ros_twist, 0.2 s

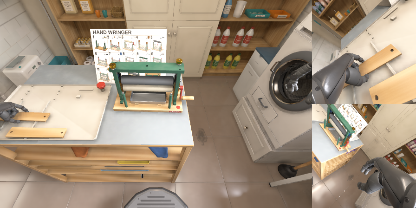R 335 -396 1162, 0 0 -100, 94 34 0, 33, tips 15 23 125, 24 70 126, 6 71 126, -10 40 66, -21 39 60. L 450 668 862, 0 0 -100, -100 0 0, 15, tips 14 -36 124, 22 -95 126, 6 -36 72, -9 -33 67, -20 -34 60. Base. Head 0 50. Camera 71 1 1438, 64 0 -77, 0 -100 0

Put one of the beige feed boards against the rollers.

right_twist: {linear: {x: 0.000, y: 0.000, z: 0.000}, angular: {x: 0.00, y: 0.00, z: 0.00}}
right_gripper: {position: 0.033}
right_thumb: {thumb_x: 0.000, thumb_y: 0.000, thumb_z: 0.000}
right_index: {index_x: 0.000, index_y: 0.000, index_z: 0.000}
right_middle: {middle_x: 0.000, middle_y: 0.000, middle_z: 0.000}
right_ring: {ring_x: 0.000, ring_y: 0.000, ring_z: 0.000}
right_little: {little_x: 0.000, little_y: 0.000, little_z: 0.000}
left_twist: {linear: {x: 0.005, y: -0.014, z: 0.085}, angular: {x: 0.00, y: 0.00, z: 0.00}}
left_gripper: {position: 0.000}
left_thumb: {thumb_x: 0.004, thumb_y: -0.009, thumb_z: -0.005}
left_index: {index_x: 0.000, index_y: 0.000, index_z: 0.000}
left_middle: {middle_x: 0.000, middle_y: 0.000, middle_z: 0.000}
left_ring: {ring_x: 0.000, ring_y: 0.000, ring_z: 0.000}
left_little: {little_x: 0.000, little_y: 0.000, little_z: 0.000}
cmd_vel: {linear: {x: 0.000, y: 0.000}, angular: {z: 0.00}}
head: {pan: 0.00, tilt: 0.00}
